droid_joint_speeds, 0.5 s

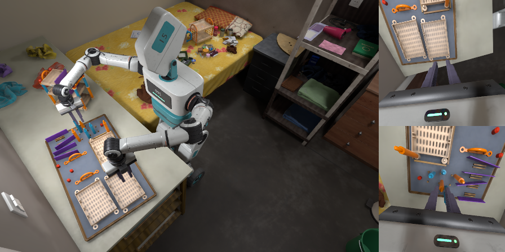R joints 103 54 -104 84 -82 87 -52, 517 -349 139, 0 0 -100, 99 -15 0, 22. L joints 127 29 -125 74 -55 86 -63, 540 220 262, 0 0 -100, -99 13 0, 27. Torso joints 346. Base. Camera 650 701 1218, -44 -41 -80, -70 71 3

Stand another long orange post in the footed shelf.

[-0.03, 0.00, 0.00, 0.00, -0.01, -0.03, 0.00, 1.00, 0.00, 0.00, 0.00, 0.00, 0.00, 0.00, 0.00, 0.79, 0.000, 0.000, 0.000, 0.000]
